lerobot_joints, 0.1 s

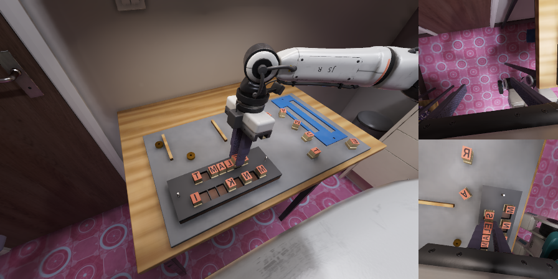R joints 95 61 -95 119 -80 86 148, 374 -231 69, -8 11 -99, -100 1 8, 23. L joints 66 72 -46 123 96 -112 51, 350 330 140, 0 0 -100, 1 -100 0, 128. Torso joints 291. Base. Head -25 47. Camera 142 -34 460, 62 -29 -73, -42 -91 0
{"right_j1.pos": 95.5, "right_j2.pos": 60.9, "right_j3.pos": -94.7, "right_j4.pos": 118.6, "right_j5.pos": -80.1, "right_j6.pos": 85.9, "right_j7.pos": 148.0, "right_grip.pos": 18, "left_j1.pos": 66.3, "left_j2.pos": 71.5, "left_j3.pos": -45.6, "left_j4.pos": 123.4, "left_j5.pos": 96.1, "left_j6.pos": -112.1, "left_j7.pos": 50.5, "left_grip.pos": 100, "t1.pos": 291.4, "forward.pos": 0.0, "left.pos": 0.0, "turn_left.pos": 0.0, "pan.pos": -25.1, "tilt.pos": 47.0}

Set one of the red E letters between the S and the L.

{"right_j1.pos": 95.1, "right_j2.pos": 61.1, "right_j3.pos": -94.8, "right_j4.pos": 118.5, "right_j5.pos": -80.6, "right_j6.pos": 85.5, "right_j7.pos": 147.7, "right_grip.pos": 0, "left_j1.pos": 66.3, "left_j2.pos": 71.5, "left_j3.pos": -45.6, "left_j4.pos": 123.4, "left_j5.pos": 96.1, "left_j6.pos": -112.1, "left_j7.pos": 50.5, "left_grip.pos": 100, "t1.pos": 291.4, "forward.pos": 0.0, "left.pos": 0.0, "turn_left.pos": 0.0, "pan.pos": -25.0, "tilt.pos": 47.0}
